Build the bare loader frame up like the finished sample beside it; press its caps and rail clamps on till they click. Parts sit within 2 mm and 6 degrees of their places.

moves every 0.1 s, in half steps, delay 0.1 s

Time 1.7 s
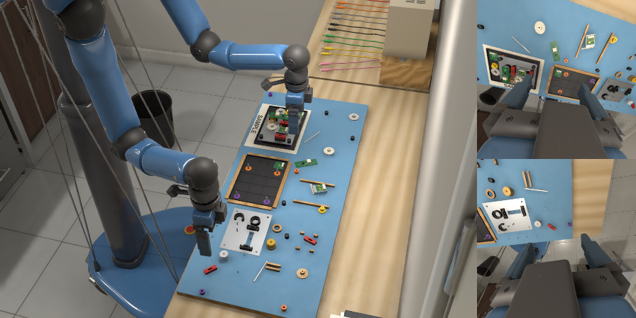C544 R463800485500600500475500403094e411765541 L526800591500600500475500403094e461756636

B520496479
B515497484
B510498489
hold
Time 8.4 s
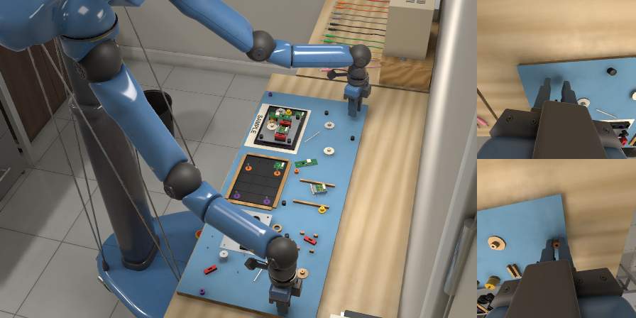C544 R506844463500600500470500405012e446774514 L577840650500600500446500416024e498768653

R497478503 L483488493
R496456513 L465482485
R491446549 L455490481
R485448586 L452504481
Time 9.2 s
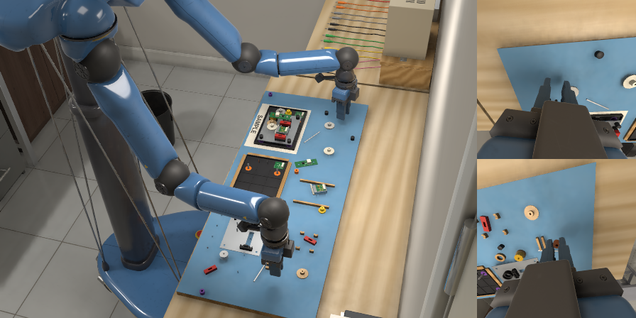C544 R502831491501600500470500405012e433787534 L567840646500600500446500416024e487778651

R479502632 L500502500
R478502630
R478502630
R479502632
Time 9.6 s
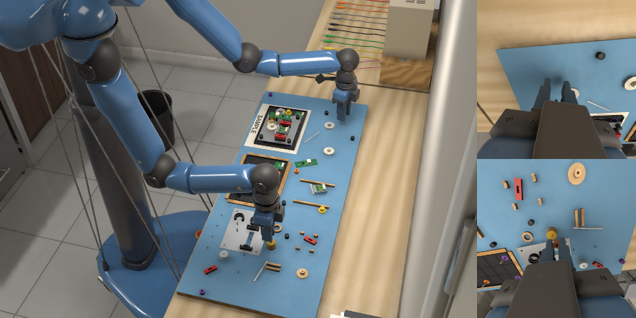C544 R497832519500600500470500405012e422792546 L567840646500600500446500416024e487778651

R478502633
R478502633
R479500632
R479500632
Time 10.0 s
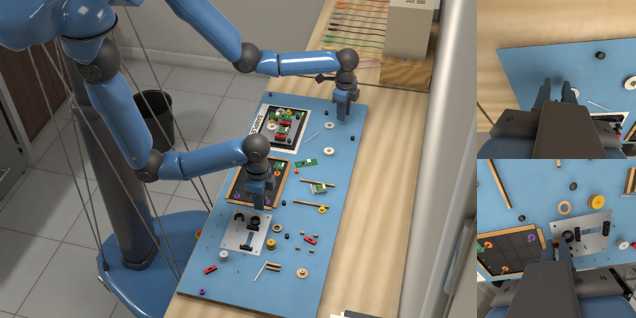C544 R492832548500600499470500405012e415794552 L567840646500600500446500416024e487778651

R478502630
R478502630
R480504627
R483508619
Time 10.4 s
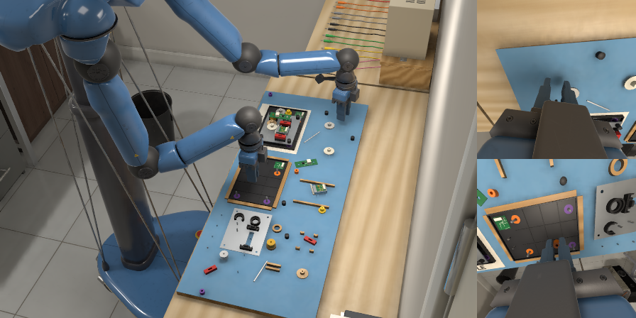C544 R488832576500600499470499405012e414794556 L567840646500600500446500416024e487778651

R487514590
R491520559
R495518530
R499512510
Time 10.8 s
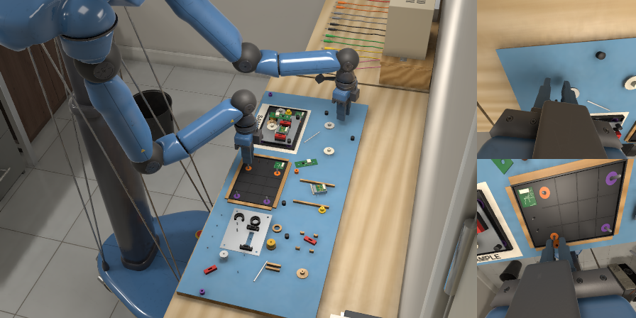C544 R485835593500600500470500405012e415794559 L567840646500600500446500416024e487778651

R500508500
R499506499
L500500500
hold
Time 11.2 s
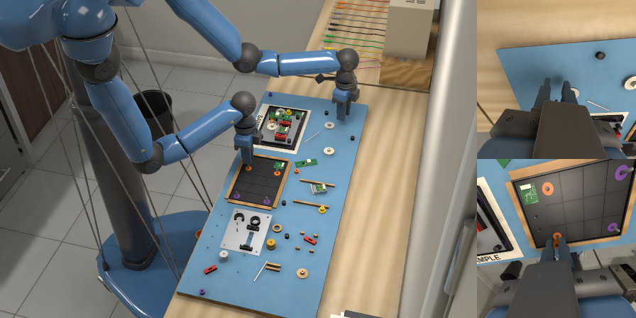C544 R485837594500600500470500405012e415794559 L567840646500600500446500416024e487778651

hold
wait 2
R500500497
R498502496
R499504499
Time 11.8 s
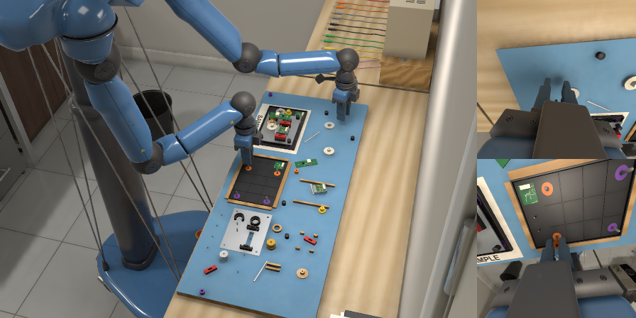C544 R485837593500600500470500405012e415794559 L567840646500600500446500416024e487778651

R500506500
R500508500
R500510500
R499512501
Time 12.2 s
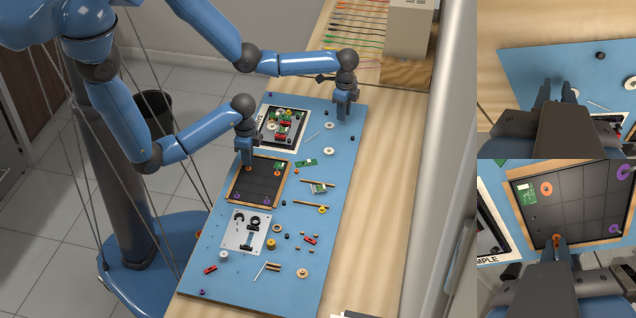C544 R485838593500600500470500405012e414794558 L567840646500600500446500416024e487778651

R499510501
R499510499
R499510499
R500510500
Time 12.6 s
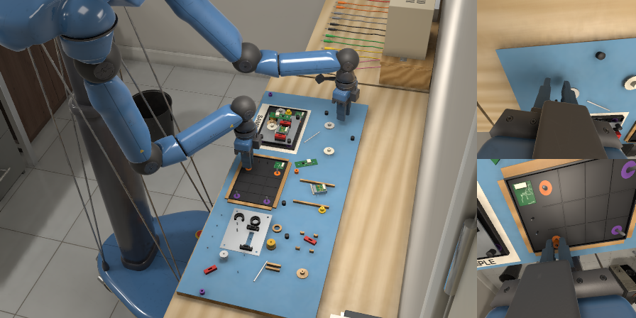C544 R485841593500600500470500405012e414794558 L567840646500600500446500416024e487778651

R500510500
R500508500
R500504500
hold
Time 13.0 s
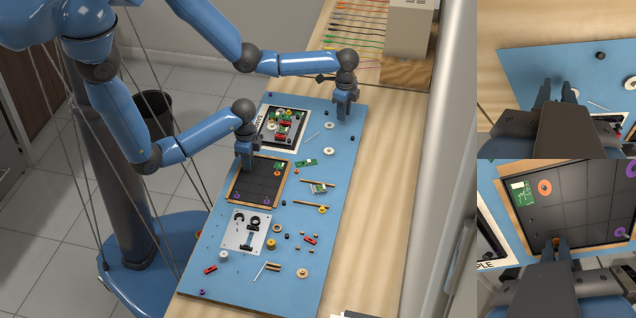C544 R485843593500600500470500405012e413794558 L567840646500600500446500416024e487778651

R500500500
hold
R500500500500500500510
R500500500500500500507
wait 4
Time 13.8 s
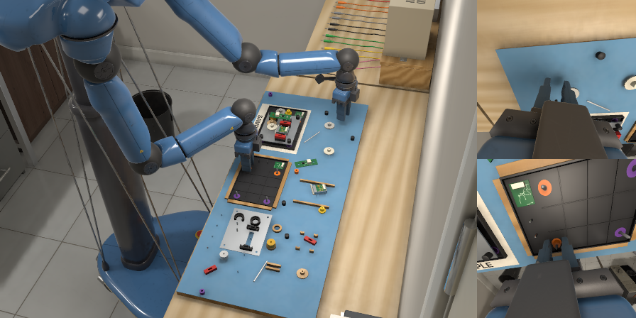C544 R485843593500600500470500405022e413794558 L567840646500600500446500416024e487778651

R500496500 L499498499
R500480500500502500500 L491488498
R503466497500508500510 L480480493
R517464483500530500500 L462484482
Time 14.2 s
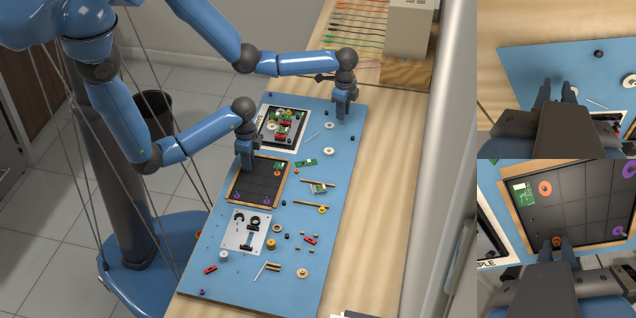C544 R485839593500600500468500405019e414794558 L565838645500600500446500416024e485779651

R535470467499550501505 L448494478
R561482444499556501500 L454504480
R582492426500558500500 L468510485
R590496417500562500500 L484512491499500501500
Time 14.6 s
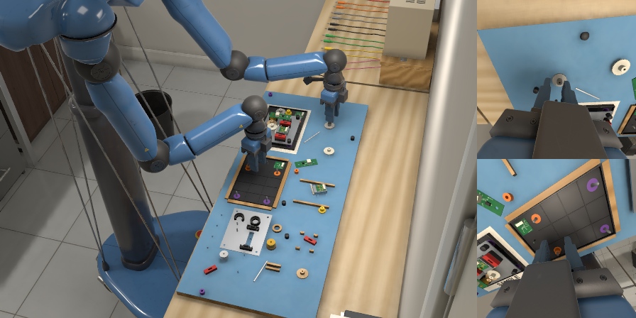C544 R495835584500600500437500422026e420793559 L556838641500600500446500416024e478784650

R593498417500566500500 L497510497
R592500418499568499500 L499508501
R589500418499568499500 L499504501
R590500417499564499500
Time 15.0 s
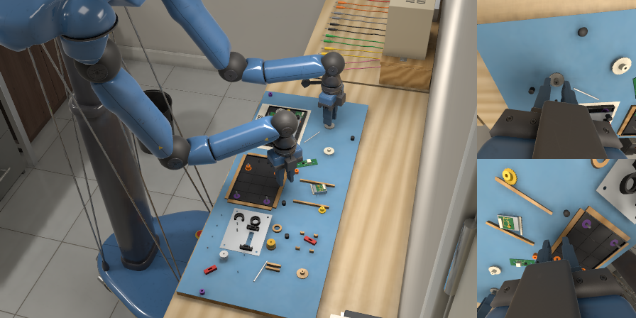C544 R518835563499600500405499469024e439787555 L555840641500600500446500416024e476785650

R589500418499560499500
R583506424499560499500
R571512435500558497500
R546514461500546497500 L500500500
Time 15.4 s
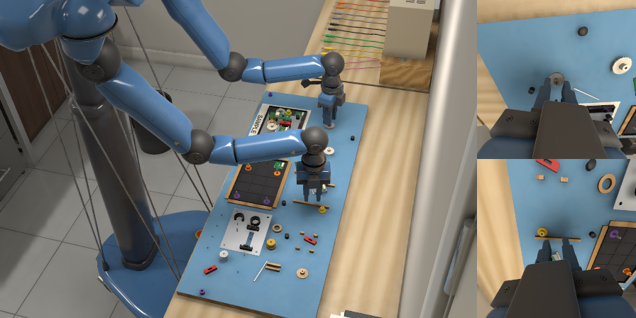C544 R536836546500600500401499515024e456777550 L555840641500600500446500416024e476785650

R520514483499532499500
R505512497499516499500
R501508501
R499506501500500500500
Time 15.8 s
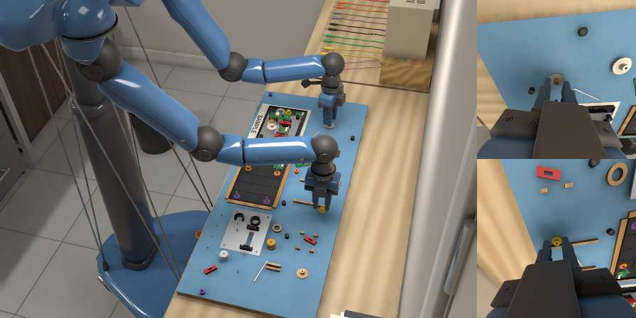C544 R539839544500600500405500530024e459774549 L555840641500600500446500416024e476785650

R500506500
hold
hold
hold
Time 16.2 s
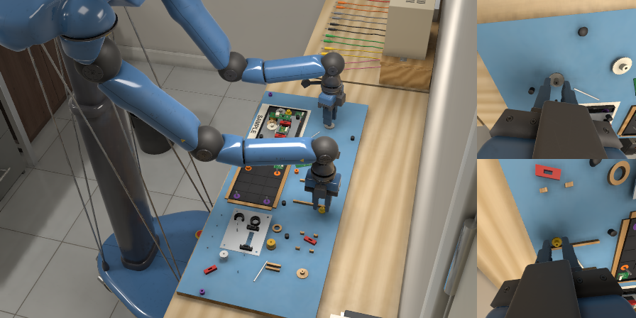C544 R539840544500600500405500530024e459774549 L555840641500600500446500416024e476785650

hold
hold
hold
R497498500
hold
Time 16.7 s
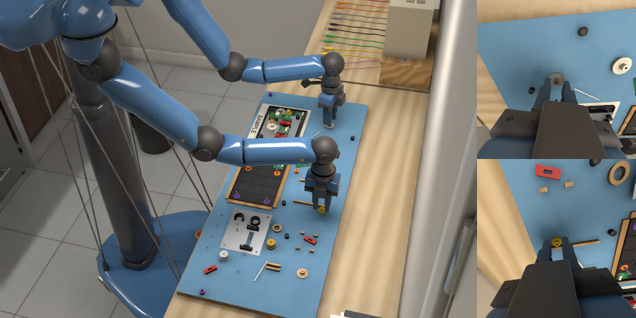C544 R539840544500600500405500530024e459774549 L555840641500600500446500416024e476785650

R499500501 L497498500
hold
hold
L500508500
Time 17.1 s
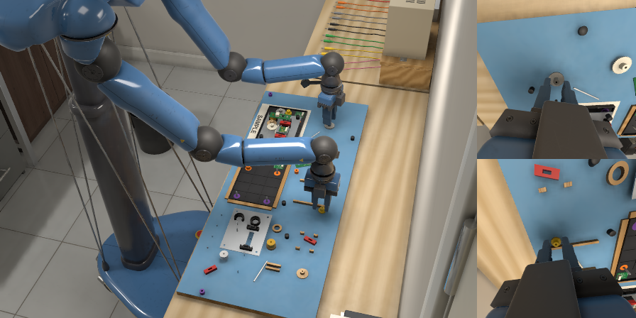C544 R538840544500600500405500530024e459774549 L555840641500600500446500416024e475785650

L500514500
L500512500
L499510499
L499510499
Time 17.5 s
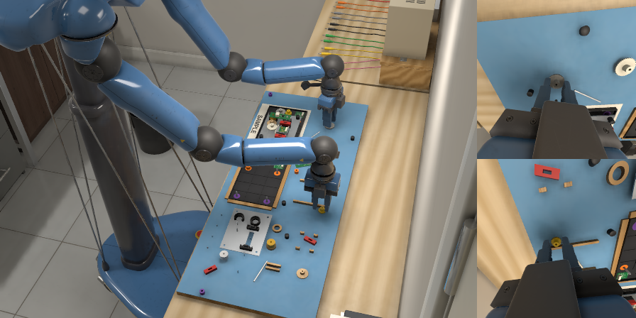C544 R538840544500600500405500530024e459774549 L555843641500600500446500416024e475785650

L500510500501500499483
hold
hold
hold
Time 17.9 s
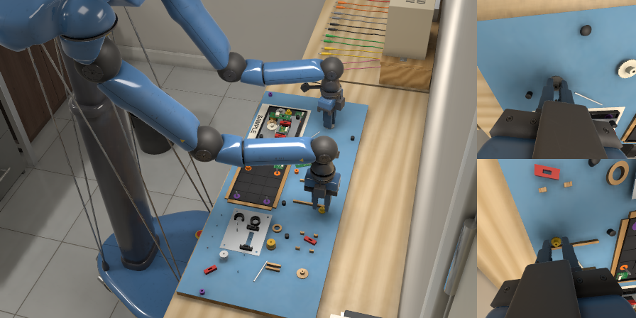C544 R538840544500600500405500530024e459774549 L555844641500600500446500416012e475785650

L499496501
L497480500500508500500
L493460496500518500496
L473442482500534500500
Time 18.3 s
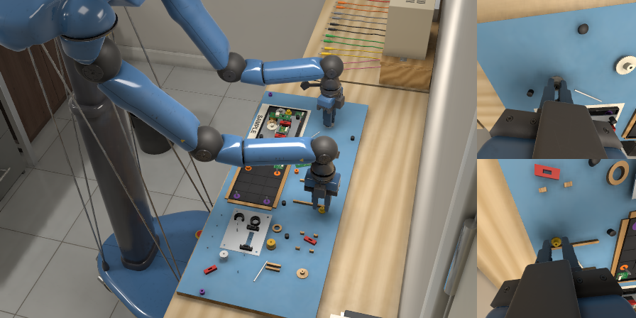C544 R538840544500600500405500530024e459774549 L554841641500600500443500418012e475785650

L448438465500548500500
L425456449499552501500
L407478439500550503500
L401492433501550501500
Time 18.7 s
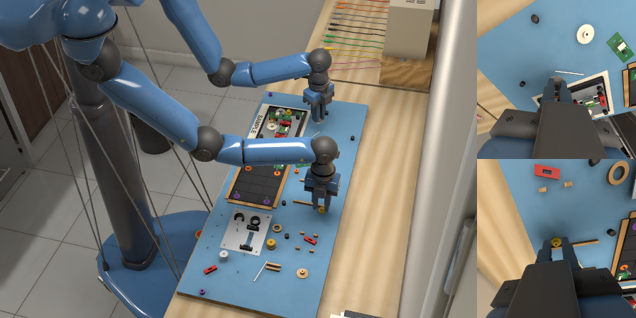C544 R538840544500600500405500530024e459774549 L539830630500600500416500446012e463790648

L400498432500548500500
L398502434499548501500
L398502434499548501500
L398502434499546501500
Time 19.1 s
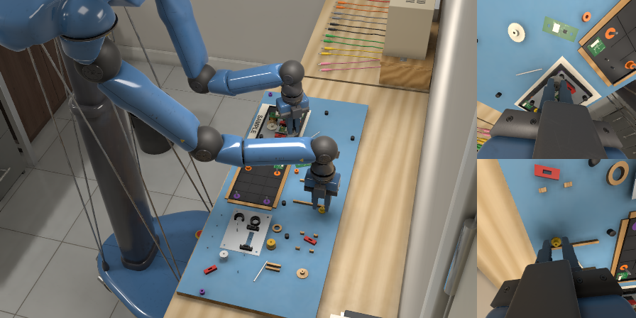C544 R538840544500600500405500530024e459774549 L517830615501600500402501481012e447794648

L401504433499546501500
L407514439499546501500
L418526445500546503500
L445534462499540501500
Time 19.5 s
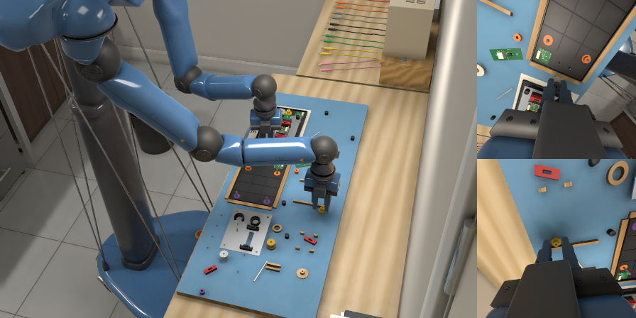C544 R538840544500600500405500530024e459774549 L497832602500600500401500516012e438795651

L473536482499530501500
L491526495500516500500
L499514499500506500500
L500508500
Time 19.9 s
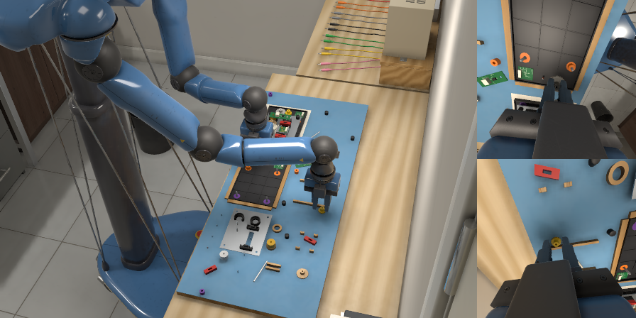C544 R538840544500600500405500530024e459774549 L493838600500600500405500530012e436795653

L500504500
L500502500
hold
hold
hold
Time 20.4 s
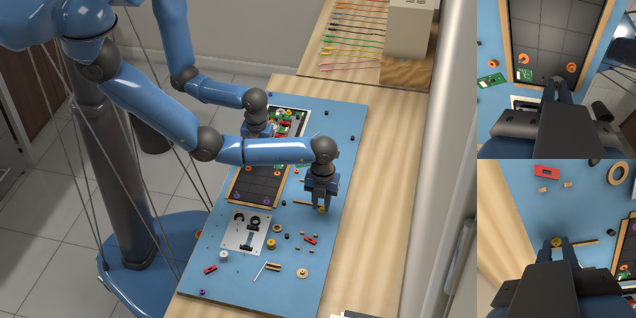C544 R538840544500600500405500530024e459774549 L493839600500600500405500530012e436795653

R501502496 L500500500
R502506494500502500500
R501508496 L500502500
R500508500 L501504501
R499508501 L500506500
